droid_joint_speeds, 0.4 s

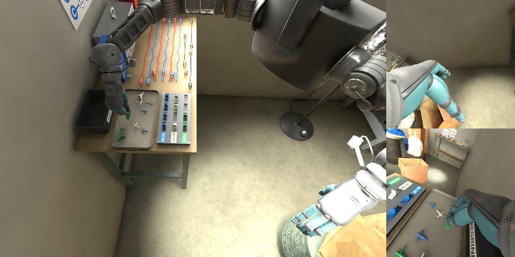R joints 86 48 -93 72 116 -55 -29, 643 -249 63, -15 11 -98, 69 72 -3, 0, tips 15 42 125, 17 54 126, 6 45 63, -10 43 56. L joints -11 70 33 133 69 -87 30, 424 394 187, 0 0 -100, -100 0 0, 96, tips 15 12 123, 21 -106 124, 4 -106 125, -13 -107 122. Torso joints 260. Camera 731 234 700, -35 -36 -87, -78 62 5

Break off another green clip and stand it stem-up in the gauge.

[0.03, 0.46, -0.07, 0.94, -0.23, 0.25, 0.62, 0.99, 0.000, 0.000, 0.000, 0.000, 0.000, 0.000, 0.000, 0.000, 0.000, 0.000, 0.000, 0.000, 0.00, 0.00, -0.01, 0.00, 0.00, 0.01, 0.00, 0.00, 0.000, 0.000, 0.000, 0.000, 0.000, 0.000, 0.000, 0.000, 0.000, 0.000, 0.000, 0.000, 0.002]
